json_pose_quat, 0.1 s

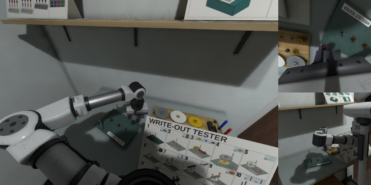R 593 85 987, 1 0 -100, -26 97 -1, 10. Base. Camera 255 15 1474, 77 14 -63, 17 -98 0
{"arm": {"position": [0.593, 0.085, 0.987], "rotation": [0.002, -0.132, 0.991, -0.003], "gripper": 0.010}, "base": [0.000, 0.000, 0.000]}

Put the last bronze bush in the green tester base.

{"arm": {"position": [0.574, 0.122, 0.986], "rotation": [0.002, -0.132, 0.991, -0.001], "gripper": 0.000}}
